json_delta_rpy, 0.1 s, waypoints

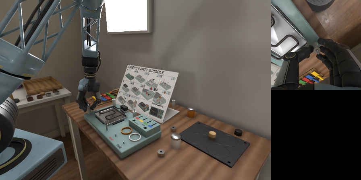R 559 96 89, -6 14 -99, -33 93 15, 16, tips 0 -18 175, 30 14 176, 0 21 179, -30 13 177. Base. Camera -105 -478 484, 87 36 -34, 38 -93 -3

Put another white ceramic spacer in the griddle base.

{"arm": {"position": {"x": -1.0, "y": -0.8, "z": -2.7}, "rotation": {"roll": -0.5, "pitch": -0.4, "yaw": 0.0}, "grip": 0.01, "thumb": {"thumb_x": 0.0, "thumb_y": 6.9, "thumb_z": -2.7}, "index": {"index_x": 0.0, "index_y": 0.8, "index_z": -0.4}, "middle": {"middle_x": 0.0, "middle_y": -10.8, "middle_z": -3.3}, "ring": {"ring_x": 0.0, "ring_y": 0.4, "ring_z": -0.2}}, "base": {"forward": 0.7, "left": 0.0, "turn_left": 0.0}}
